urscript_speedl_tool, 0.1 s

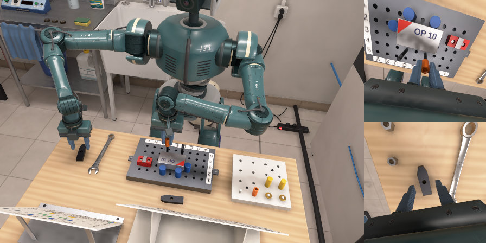R -365 849 741, 0 100 -1, 100 0 5, 47. L -19 783 724, 0 100 0, -99 0 14, 17. Base. Camera 874, 3 68 73, 100 -5 0

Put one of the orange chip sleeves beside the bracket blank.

speedl(in_tool([0.000, 0.000, 0.000, 0.00, 0.00, 0.00]), a=5) # right
rq_move(147) # right
speedl(in_tool([0.000, 0.001, 0.121, 0.00, 0.00, 0.00]), a=5) # left
rq_move(254) # left
set_base([0.000, 0.000, 0.00])
